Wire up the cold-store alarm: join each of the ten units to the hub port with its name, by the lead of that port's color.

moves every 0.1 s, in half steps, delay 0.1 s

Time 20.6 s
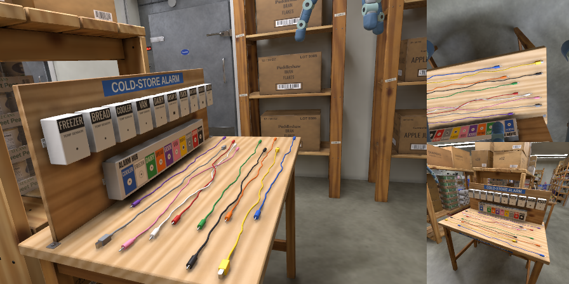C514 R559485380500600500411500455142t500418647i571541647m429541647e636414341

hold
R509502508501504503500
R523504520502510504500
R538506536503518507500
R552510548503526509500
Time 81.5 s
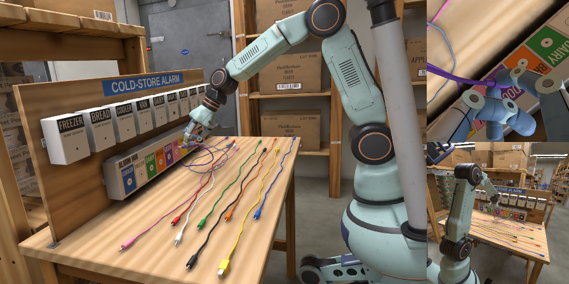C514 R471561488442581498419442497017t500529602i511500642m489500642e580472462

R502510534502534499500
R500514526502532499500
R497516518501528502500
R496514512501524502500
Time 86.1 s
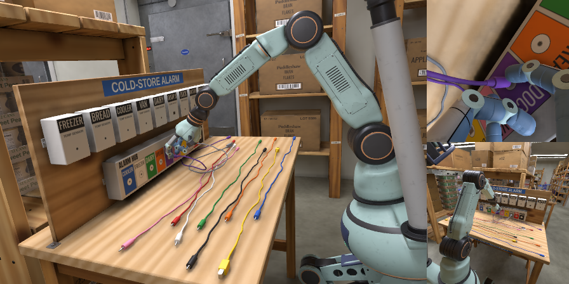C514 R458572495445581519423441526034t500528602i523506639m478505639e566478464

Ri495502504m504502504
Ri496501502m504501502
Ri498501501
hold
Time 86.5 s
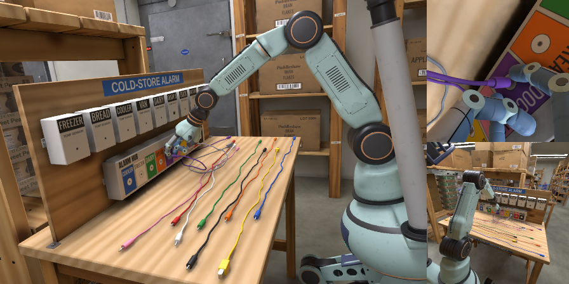C514 R458572495445581519423441526035t500529602i521511646m479511646e566478464

hold
R519504493500502500500t500499499
R534508486500504500500
R526504488
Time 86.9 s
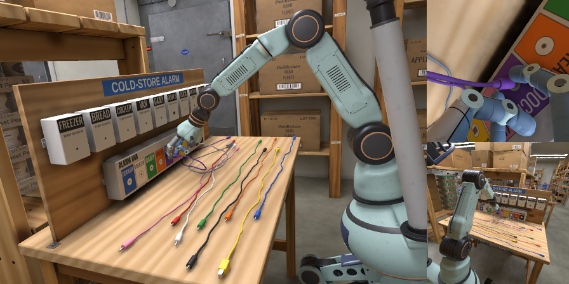C514 R460572494445581520424441527034t500528602i520511646m480511646e567478464

hold
Rt500501500
Rt500501501
Ri497499500m503499500
Ri494497498m506497498
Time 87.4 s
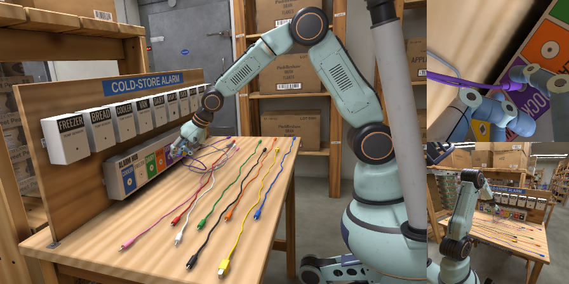C514 R462573493445581520424441528034t500528602i520511646m480511646e569477463

hold
Ri494497498m506497498
Rt500500499i494497497m506497497
Ri495497497m506497497
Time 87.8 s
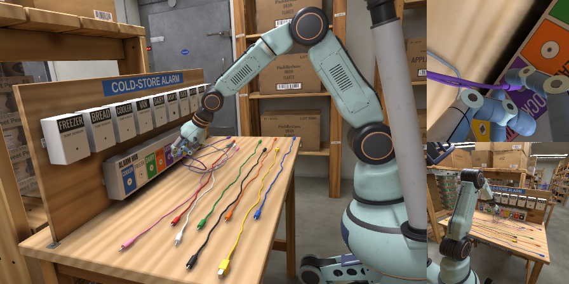C514 R462573493445581520424441528026t500529602i515509644m485508645e569477463

Rt500500501i495497497m505497497
Rt500500501i495497497m505497497
Ri495497497m505497497
Rt500499500i495497497m505497497
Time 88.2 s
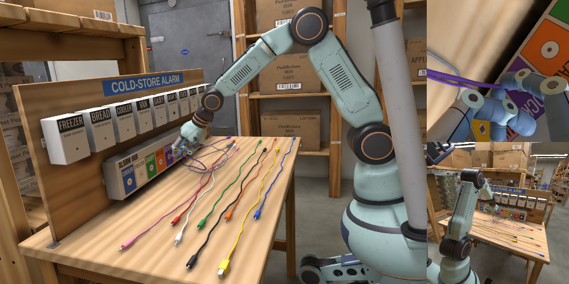C514 R462573493445581520424441528018t500529603i510506642m491505642e569477463

Rm505498497
hold
hold
R490500504t500500498
R481500507
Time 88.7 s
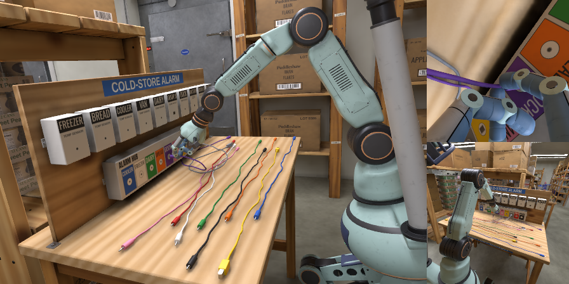C514 R462573494445581520424441528016t500528603i509505641m491504641e569477463

R474500512i496501498m504501498
R468498513i497503500m503504500
R464494513i499507502m501507502
R460494516t500499499i497505501m503505501
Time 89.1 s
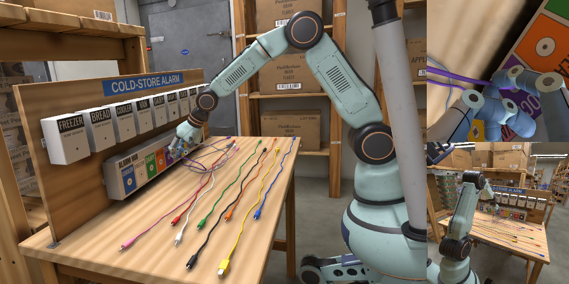C514 R458572495446582520423442528017t500528601i510495638m491495637e566479464

R470498512
R479500508t500499499
R496502500t500500498
R510504496
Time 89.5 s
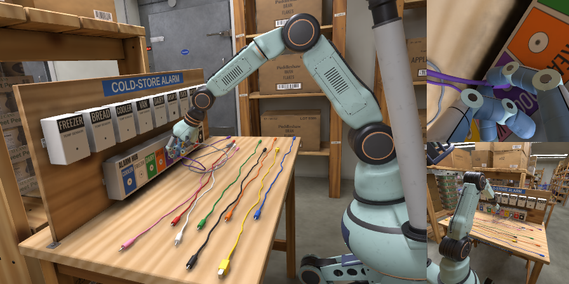C514 R456572496446582520423442528021t500527599i511490636m491489635e563480465

R517504494t500500499i497505501m503505501
R521504492t500500501i496501499m504501499
R516502495i496497497m504497497
hold
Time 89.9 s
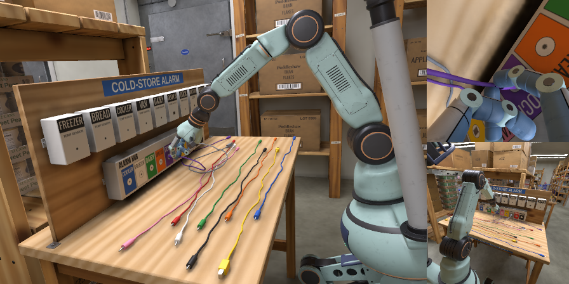C514 R459573495445581520424441528015t500527599i510497639m491497639e567478464

Rt500501501
R502500499t500500498i497500499m503499498
Ri504502501m494503503
Rt500499499i504502500m496502500
Rt500499500
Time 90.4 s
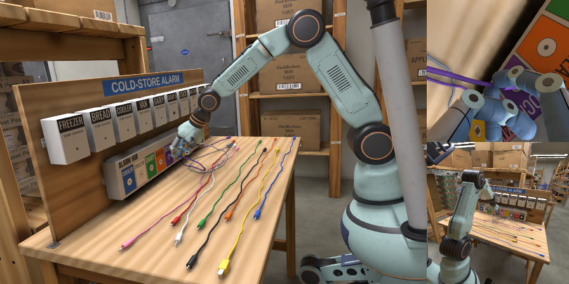C514 R460573495445581520424441528015t500527598i510497639m491497639e567478464

Ri504506502m496506502
Rt500501500i505509504m495509504
Ri504510504m495509504
Rt500501501i503507503m496507503
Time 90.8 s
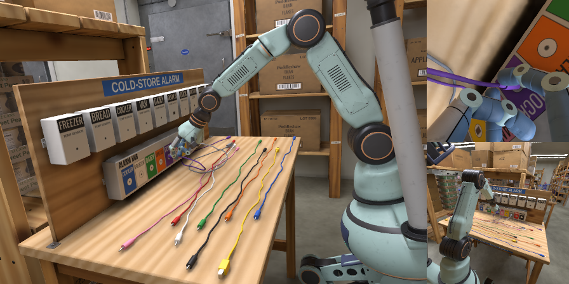C514 R460573494445581520424441528021t500527598i515502640m486502641e567478464

Rt500500502i501504503m497505503
hold
Rt500499499i501501502m499502502
Ri502502502m499502502
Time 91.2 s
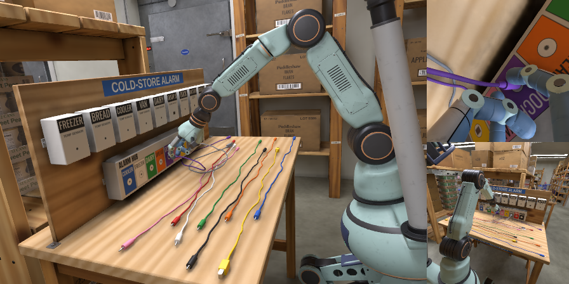C514 R460573494445581520424441528029t500527600i518510645m482510645e567478464

Ri502502502m498501502
Rt500500499
R502498499t500502504
R510480496
R517462494
R518456491500492500500
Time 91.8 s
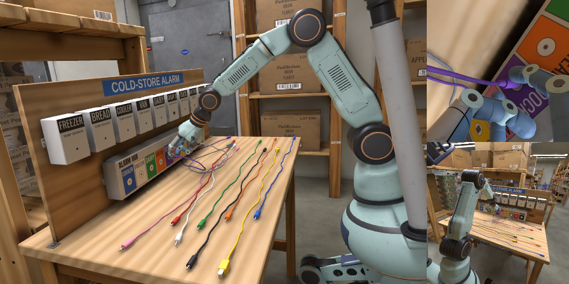C514 R461571494445581520424441528033t500528601i520511647m480511647e569477463

R516458488500484500500
R512468481500478500500
R509478473499472498500
R509482461499468498500
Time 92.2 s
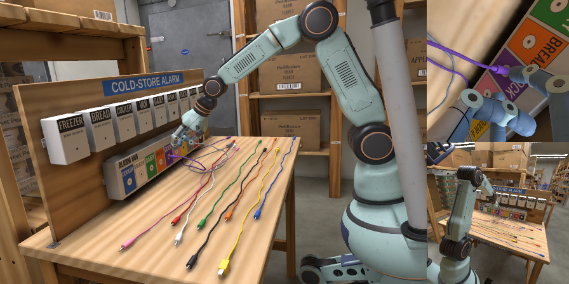C514 R464562491443581514422441520034t500529602i520511647m480511647e576473462

R510484449500466500500
R510488437500464500500
R507494429500464500500
R506498420500462500500
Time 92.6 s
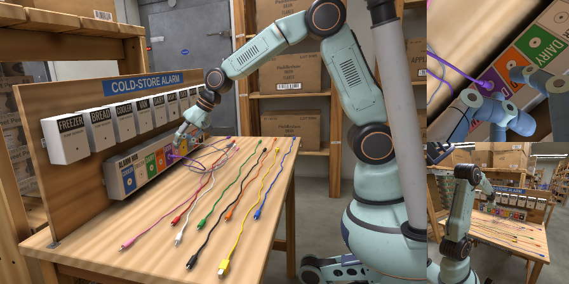C514 R466559480442581500419442499034t500529602i520511647m480511647e580472461

R508500415500462500500
R506504411499464498500
R506508409497464499500
R505512407497464499500
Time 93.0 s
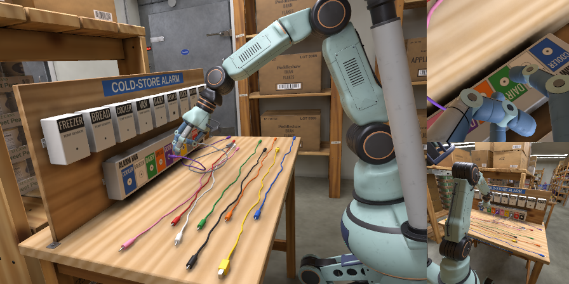C514 R468559461444581484422442477034t500529602i520511647m480511647e581471459

R504512405500462500500
R505514407500462500500
R505516410497464499500
R503518415497464499500
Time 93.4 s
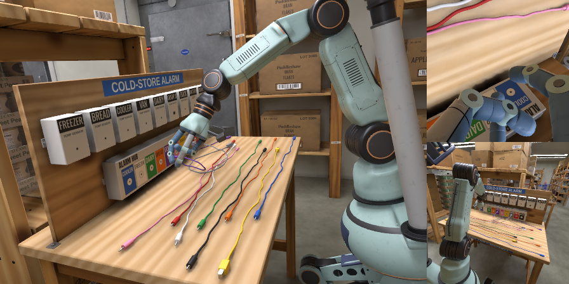C514 R469562440451581470431442456034t500529602i520511647m480511647e578472458

R502520421500464500500
R502522425500462500500
R501520433498464501500
R499520446498464501500
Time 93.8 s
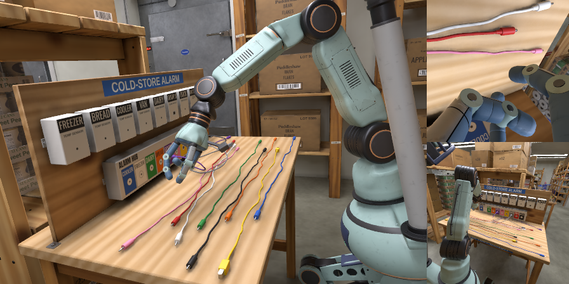C514 R470566422461582457446442439034t500529602i520511647m480511647e571475456

R500520455499464498500
R500518467499468498500
R499514479498472501500
R499510491498480501500
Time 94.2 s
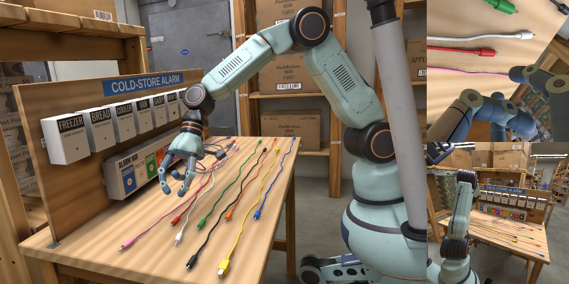C514 R471570411474582448463442427034t500529602i520511647m480511647e563479454

R499508498500486500500
R500504500500492500500
hold
R500500500
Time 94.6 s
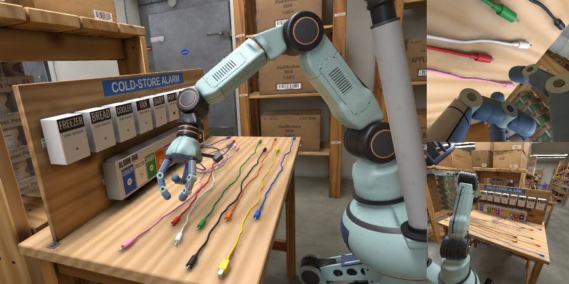C514 R471572410480581445472442424034t500529602i520511647m480511647e560481454

hold
R498502501
R497514502
R494528502502502499500
R494540502
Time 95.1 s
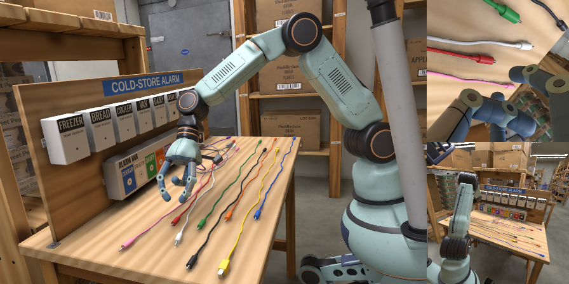C514 R470574410480581445472442424034t500529602i520511647m480511647e559482454

R495546503
R496544505
R497538502
R498528501
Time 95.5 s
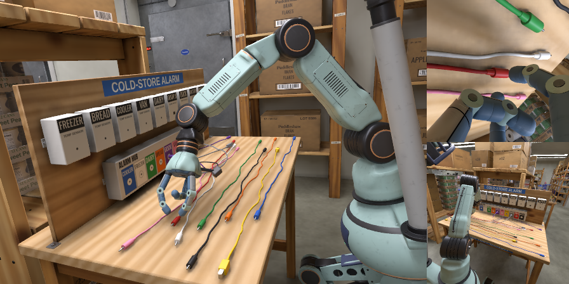C514 R469583411480582446471442424034t500529602i520511647m480511647e554485454

R500518500
R500510500
hold
hold
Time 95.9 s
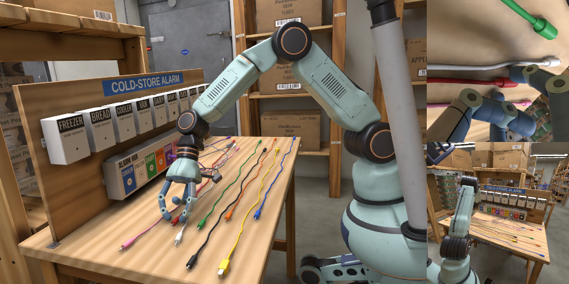C514 R469587411480582446471442424034t500529602i520511647m480511647e552486454

hold
Ri491495500m508496500
Ri478487488m522488489
Ri478487487m523487487
Ri478487484m523487484
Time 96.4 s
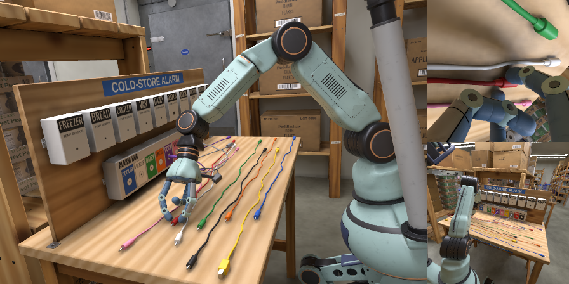C514 R469587411480582446471442423023t500529602i513507646m486508646e552486454

Ri477491483m523490483
Ri476493482m525494482
Ri476495483m525496483
hold
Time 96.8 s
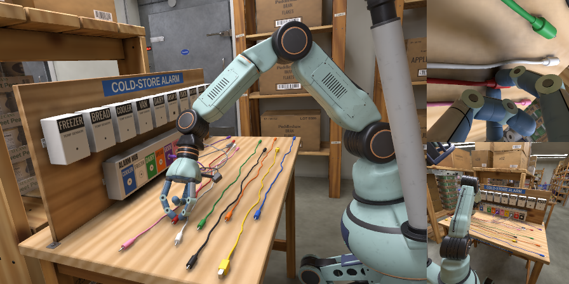C514 R469587411480582446471442424018t500529602i511499642m489500642e553486454

hold
R500502500
hold
R499496503500504500500
R495482508500510500500
R496470517500518500500
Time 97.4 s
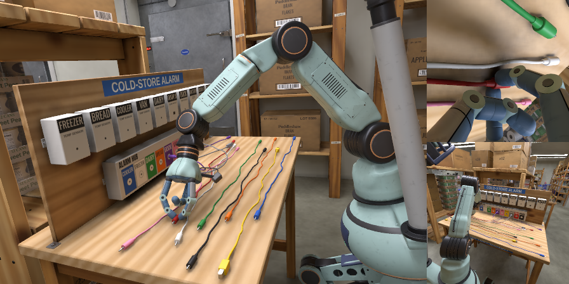C514 R469586411479582446470442424018t500529602i511499641m489500642e553486454

R499464529500524500500
R503464543500530500500
R506464558500534500500
R510464572501536502500
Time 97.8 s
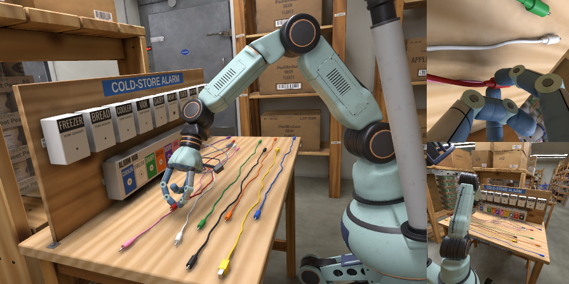C514 R468579417470582450458442430018t500529602i511498641m489500642e560481455

R515468583503536501500
R516472589502534499500
R518476595500532500500
R520480596500530500500
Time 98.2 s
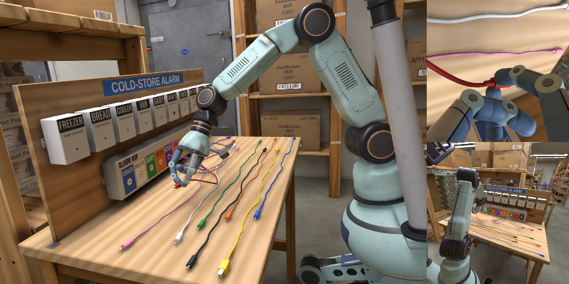C514 R471572435458582460441442444018t500529602i511498641m489500642e571475458

R521482598500530500500
R521484598502530499500
R520486596502528499500
R521488598500528500500
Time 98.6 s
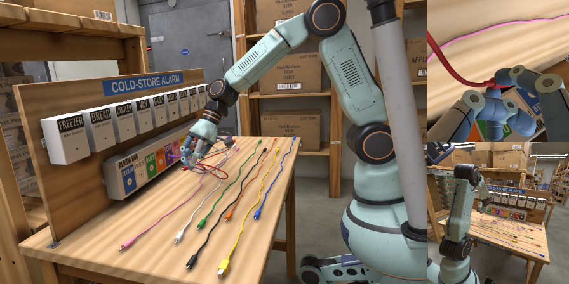C514 R475568456450581470430442459018t500529602i511498641m489500642e579472460

R521490600500528500500
R521492598502526499500
R520492596502526499500
R521492598502526499500
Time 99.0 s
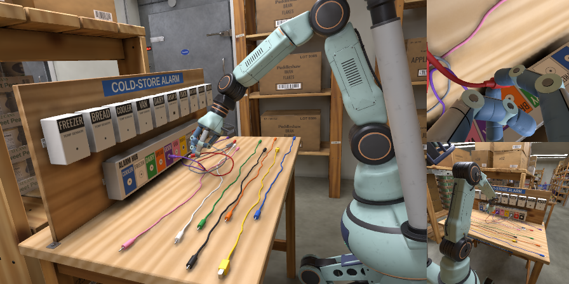C514 R479565478445581481423442474018t500529602i511498641m489500641e583471461

R520494596501526502500
R519496597501528502500
R519496597502528499500
R519498597502528499500
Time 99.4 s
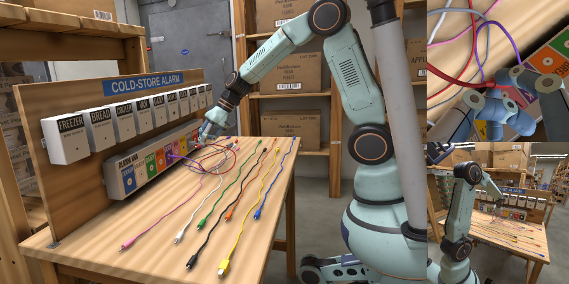C514 R484564500442581492420441490018t500529602i511498641m490500641e584471463

R520500599500530500500
R518500600500532500500
R517500598502532499500
R514502597503534501500
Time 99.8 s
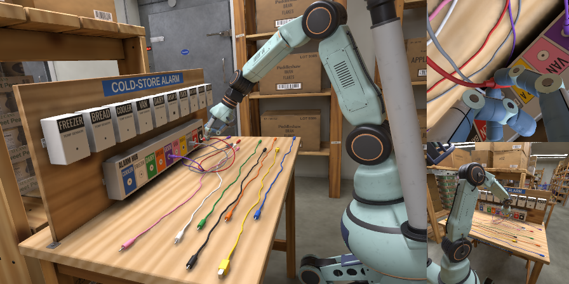C514 R488564522442581505419441508018t500529602i511498641m490500641e581472467

R513502591503536501500
R507504583500530500500
R504506573500516500500
R499508562502508499500
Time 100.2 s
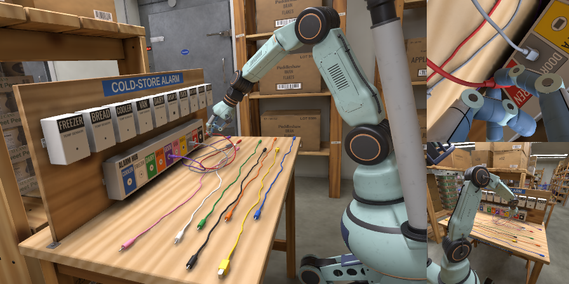C514 R491564542444581519424441527018t500529602i511498641m490500641e578475473

R493508545
R491508527
R495504510501500502500
hold
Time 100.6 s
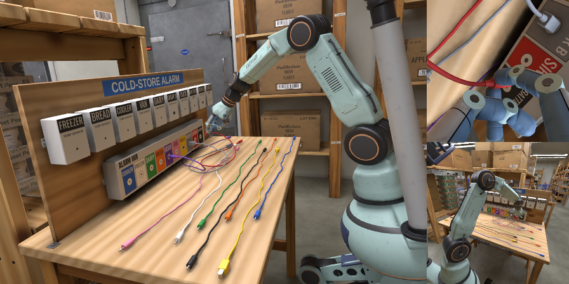C514 R490566553446581521424442529018t500529602i511498641m490500641e574478479

hold
hold
R490508495500502500500
R479516489
